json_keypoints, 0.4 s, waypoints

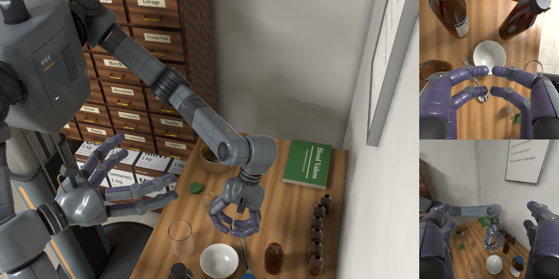R 511 -286 511, 50 86 -7, 87 -50 5, 151, tips 22 -87 176, 22 87 176, -22 87 176, -22 -87 176. L 643 -139 133, -21 -32 -92, -97 -4 23, 4, tips 22 13 156, 22 -10 156, -22 -12 156, -22 11 156. Camera 848 -765 1094, -27 68 -68, 95 31 -6
{"right": {"points": [450.5, -389.6, 519.2, 436.4, -243.4, 506.7, 584.7, -328.7, 515.1], "thumb": [22.1, -87.4, 176.0], "index": [22.1, 87.2, 176.1], "middle": [-22.1, 87.2, 176.1], "ring": [-22.1, -87.2, 176.1]}, "left": {"points": [667.7, -101.0, 244.3, 631.1, -139.9, 136.1, 654.7, -138.8, 130.5], "thumb": [22.1, 13.4, 156.4], "index": [22.1, -10.1, 156.0], "middle": [-22.1, -11.6, 155.9], "ring": [-22.1, 11.4, 155.7]}}

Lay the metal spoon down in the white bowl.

{"right": {"points": [450.2, -388.7, 519.6, 436.1, -242.5, 507.0, 584.4, -327.9, 515.5]}, "left": {"points": [645.5, -63.2, 204.1, 607.5, -87.2, 86.9, 675.0, -58.2, 82.2], "thumb": [22.1, 36.5, 159.0], "index": [22.1, -36.7, 159.6], "middle": [-22.1, -36.2, 159.3], "ring": [-22.1, 37.1, 159.4]}}
